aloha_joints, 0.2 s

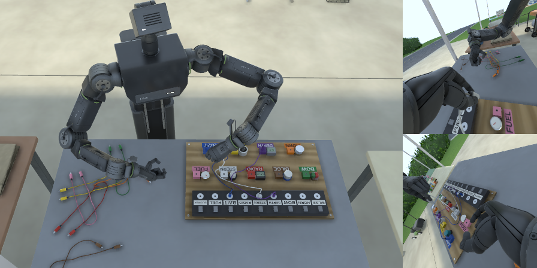R joints 10 38 -24 116 88 -66 54, 375 -53 186, -52 82 -22, 78 35 -53, 13, tips 14 22 91, 14 57 91, 6 37 62, -8 34 55, -18 33 50. L joints 64 61 -71 110 116 -61 -28, 414 141 232, -33 -20 -92, -32 94 -10, 2, tips 13 -29 104, 13 -49 105, 6 -38 53, -9 -36 47, -18 -35 43. Torso joints 812. Base. Camera 1162 -169 1436, -57 21 -79, 31 95 3
[1.121, 1.065, -1.238, 1.924, 2.022, -1.068, -0.487, 0.03, 0.013, -0.029, 0.104, 0.013, -0.049, 0.105, 0.006, -0.038, 0.053, -0.009, -0.036, 0.047, -0.018, -0.035, 0.043, 0.178, 0.665, -0.424, 2.032, 1.533, -1.158, 0.951, 0.16, 0.014, 0.022, 0.091, 0.014, 0.057, 0.091, 0.006, 0.037, 0.062, -0.008, 0.034, 0.055, -0.018, 0.033, 0.050, 0.812, 0.000, 0.000, 0.000]

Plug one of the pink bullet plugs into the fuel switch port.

[1.007, 1.158, -1.250, 1.902, 1.927, -1.080, -0.990, 0.00, 0.014, -0.041, 0.101, 0.015, -0.037, 0.101, 0.006, -0.038, 0.052, -0.009, -0.035, 0.047, -0.018, -0.034, 0.044, 0.019, 0.907, -0.314, 2.096, 1.630, -1.154, 0.799, 0.16, 0.014, 0.021, 0.091, 0.014, 0.057, 0.091, 0.006, 0.037, 0.062, -0.008, 0.034, 0.055, -0.018, 0.033, 0.049, 0.812, 0.000, 0.000, 0.000]
